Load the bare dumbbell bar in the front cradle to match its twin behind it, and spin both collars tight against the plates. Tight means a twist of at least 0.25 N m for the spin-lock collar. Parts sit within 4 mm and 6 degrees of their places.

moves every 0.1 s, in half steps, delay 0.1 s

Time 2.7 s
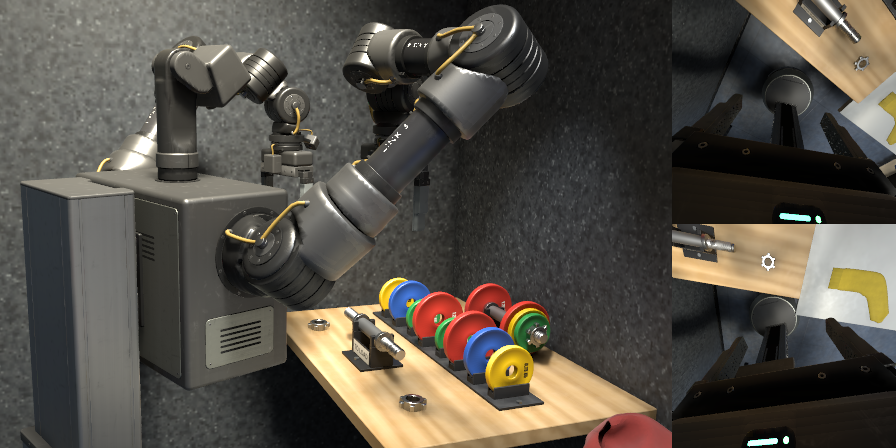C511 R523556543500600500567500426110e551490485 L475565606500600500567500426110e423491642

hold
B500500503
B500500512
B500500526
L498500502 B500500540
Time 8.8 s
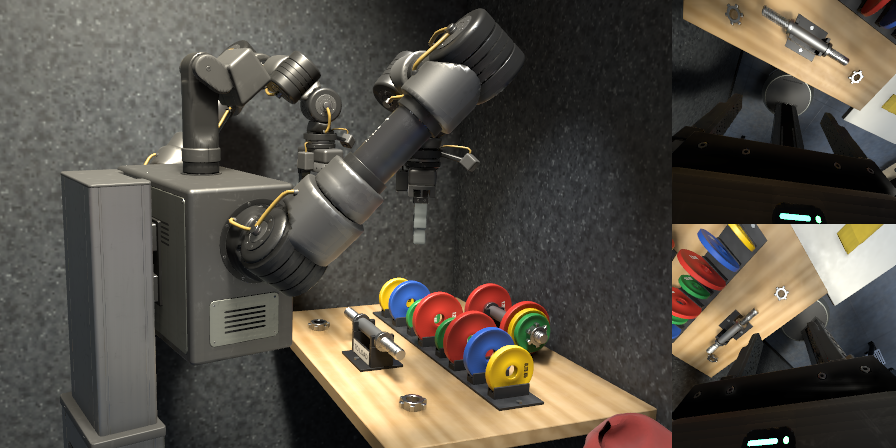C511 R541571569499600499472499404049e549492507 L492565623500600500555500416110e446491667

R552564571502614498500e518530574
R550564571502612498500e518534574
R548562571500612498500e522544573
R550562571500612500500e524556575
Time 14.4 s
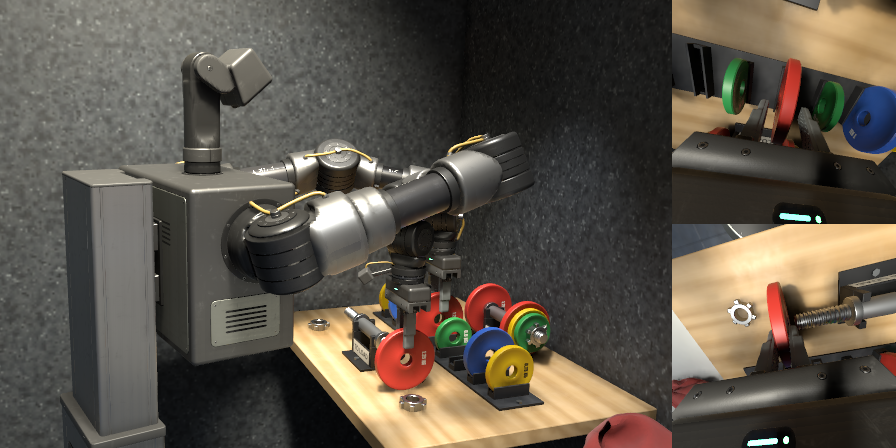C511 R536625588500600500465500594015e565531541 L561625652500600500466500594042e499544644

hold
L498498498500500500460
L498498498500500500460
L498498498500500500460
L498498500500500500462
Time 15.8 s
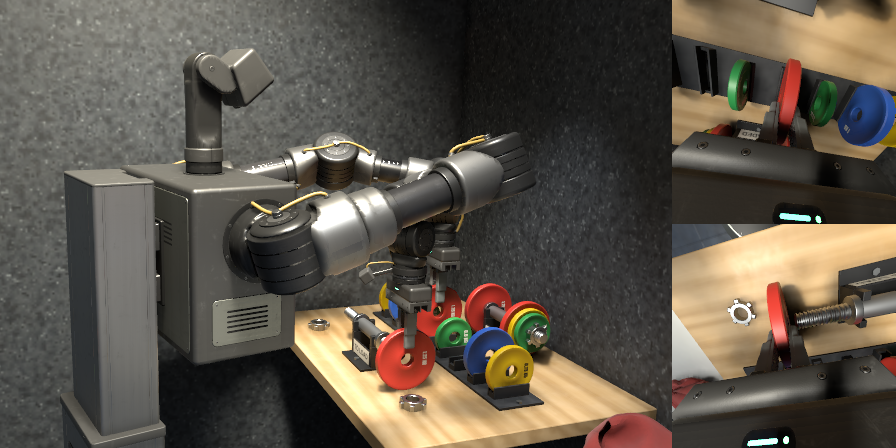C511 R536625588500600500465500594015e565531541 L558618651500600500466500594015e496537648

L418450504e432428584
L407458531e422436588
L403456555e416444584
L402456563e414456580
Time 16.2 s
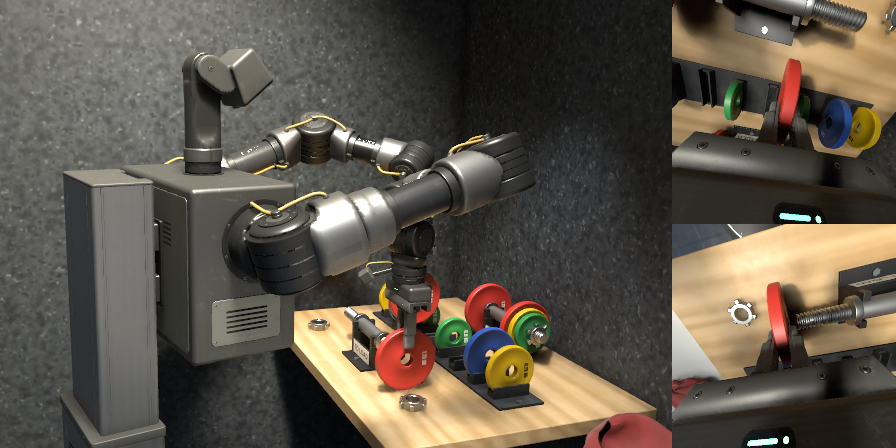C511 R536625588500600500465500594015e565531541 L542611655500600500466500594015e482526665

L400462565e410466578
L398476561e410476574
L399500549e414494570
L405524533e426510560
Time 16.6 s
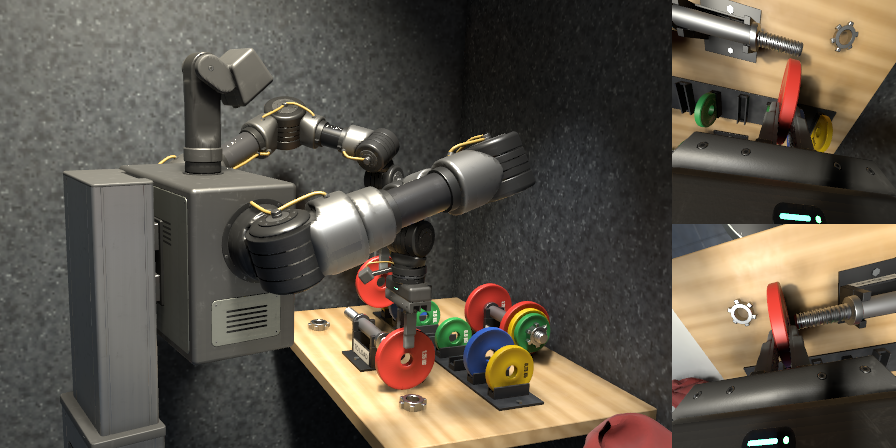C511 R536625588500600500465500594015e565531541 L523608667500600500466500594015e465521680

L422544510e449524545
L440552494e469530533
L458548483e485530522
L466540485e490526516
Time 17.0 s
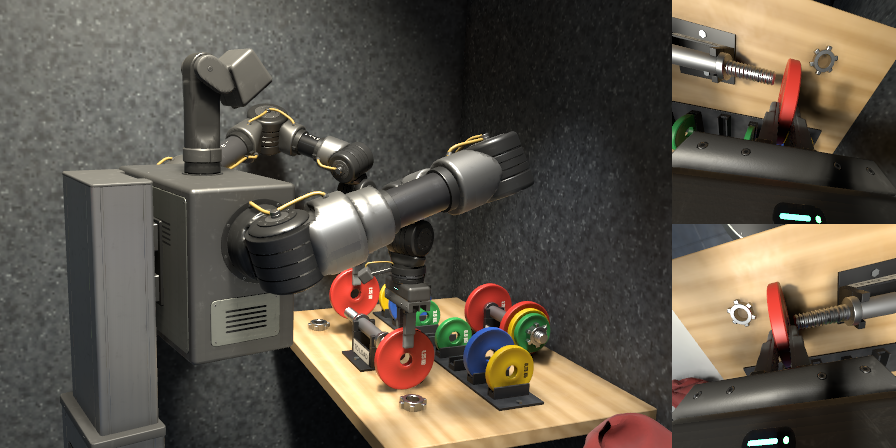C511 R536625589500600500465500594015e565531541 L511619668500600500466500594015e457527688

L474526489e494516510
L480518491e496512506
L490504490e500504500
L496498490e504502498
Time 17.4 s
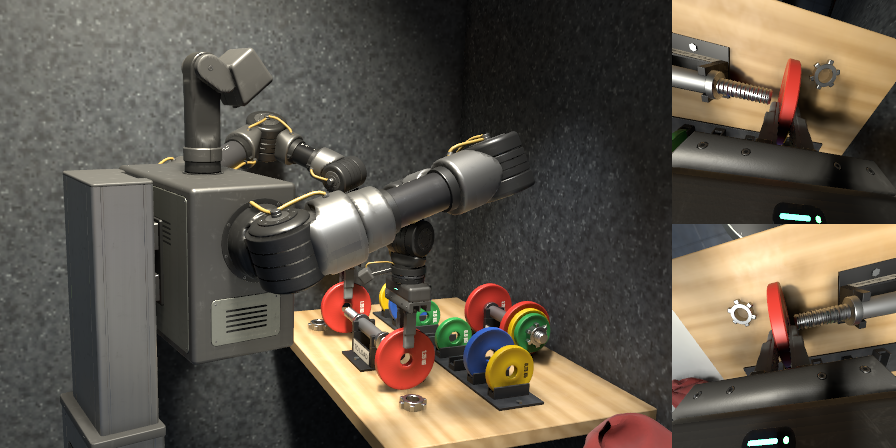C511 R536625589500600500465500594015e565531541 L507625667500600500466500594015e456531690

Le504498496
hold
hold
hold
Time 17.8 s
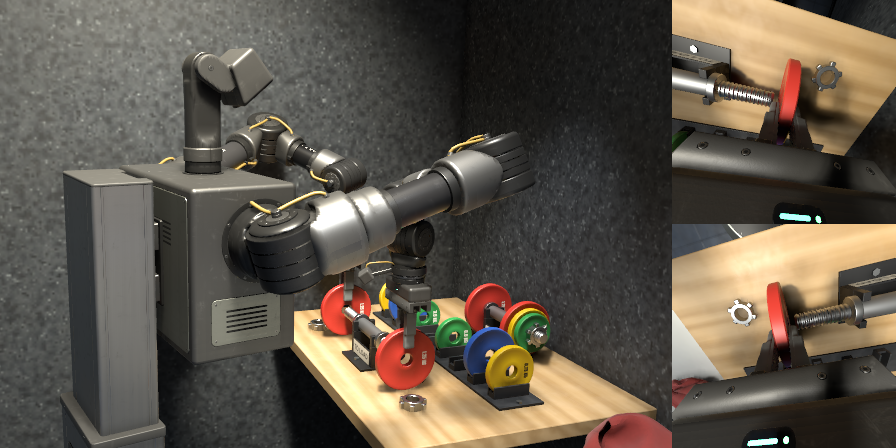C511 R536625588500600500465500594015e565531541 L507625666500600500466500594015e456531689

hold
hold
L496490496
hold
L496490496
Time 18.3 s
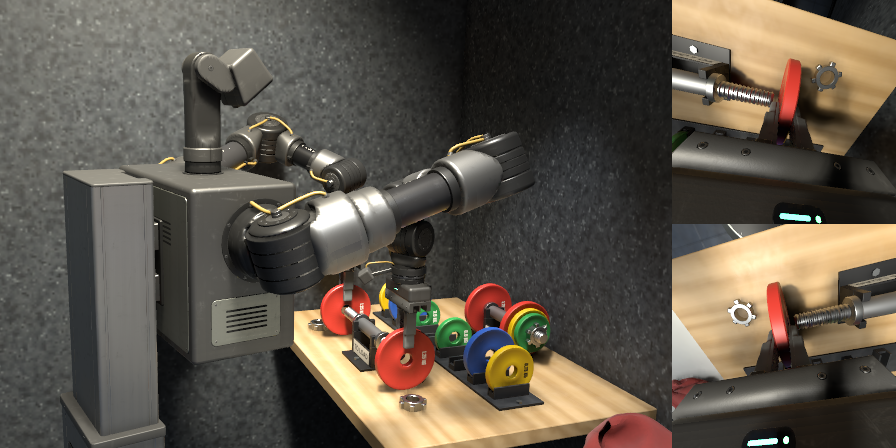C511 R536625588500600500465500594015e565531541 L507625666500600500466500594015e456531690

hold
hold
R494490504 L500490492
R492488510 L504492488
R488488516 L505492480
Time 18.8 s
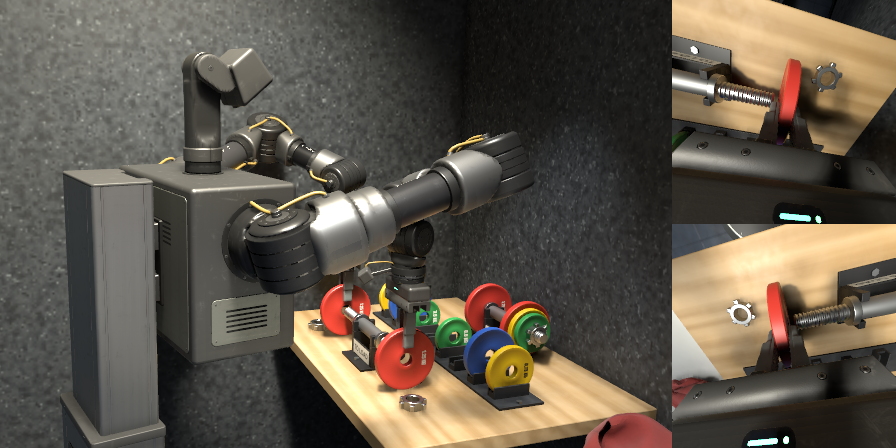C511 R536625590500600500465500594015e564531542 L508625665500600500466500594015e457531689

R489490520 L505492476
R487492524 L507490470
R485492530 L509490464
R479490545e475496541 L515490452e533492473
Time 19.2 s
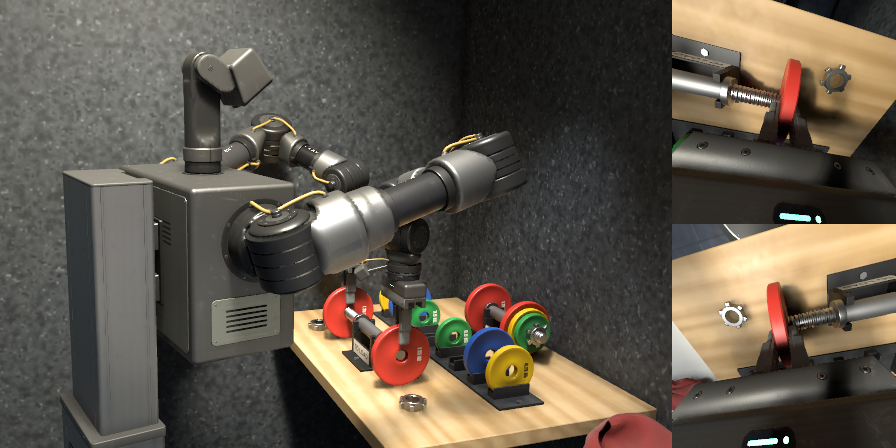C511 R534625595500600500465500594015e562532546 L510625660500600500466500594015e460531687

R477490555e467498549 L518490441e541492469
R476490557e465498549 L520490437e543494467
R477492549e469500543 L517490446e537498471
R481492539e475498533 L513492456e529498475
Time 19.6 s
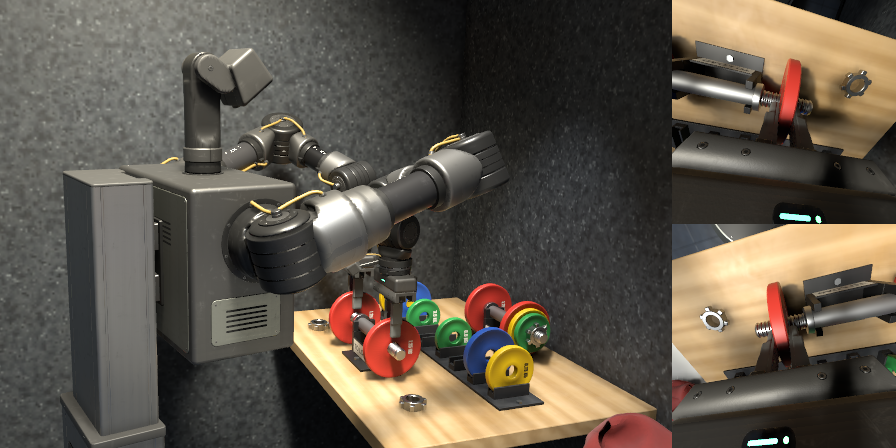C511 R530625606500600499465501594015e556532556 L514626649500600500466500594015e468531681

R487492526e483498522 L509490470e520496481
R492490512e490496510 L504492482e512496488
Re496496504 L500490492e504496492
Le500494496
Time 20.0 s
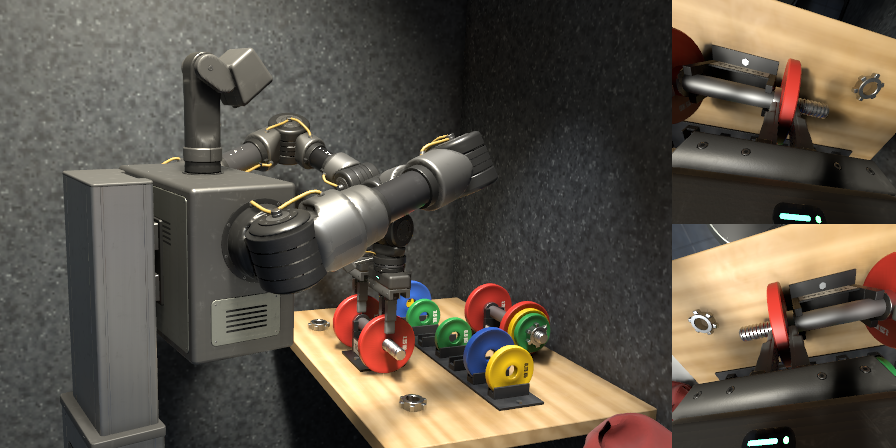C511 R528625609500600499465501594015e554533559 L515626646499600500466500594015e471531679

hold
hold
R496498500502500500516 L498498496500500500516
hold
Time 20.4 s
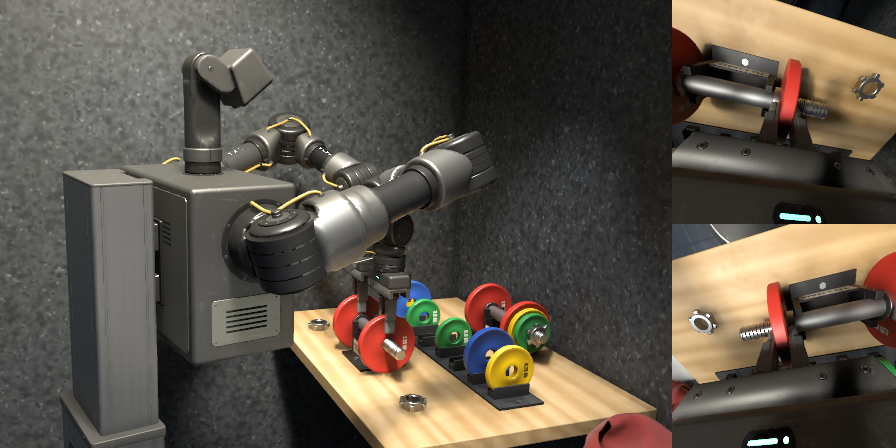C511 R528625609500600499465501594017e554533559 L515626645500600500466500594020e471530679

R498498498
hold
R502486500 L500486502
R500456500e494464490 L500456500
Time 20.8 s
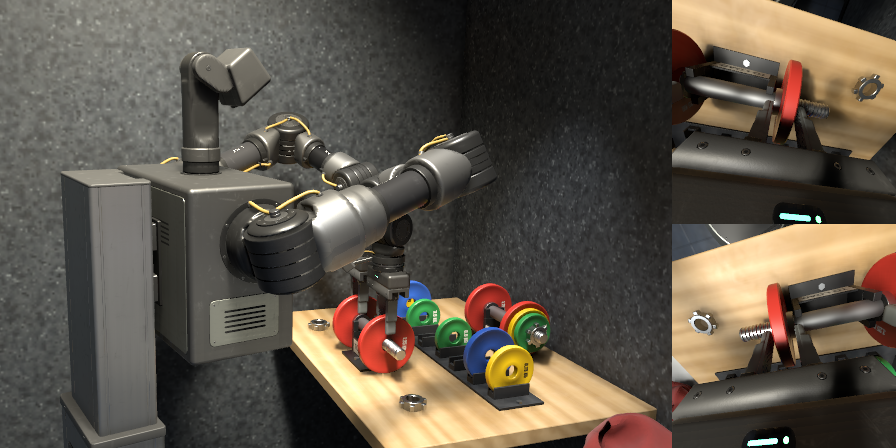C511 R528625609500600500465500594031e554532559 L515625645499600500466500594031e471530679

R516428490500486500540e497442472 L504428514500512498540
R547418471500462500540 L515418542502534498540
R585436454500436500540 L530438577504560496540
R616466441500416500540 L547476611508584498540
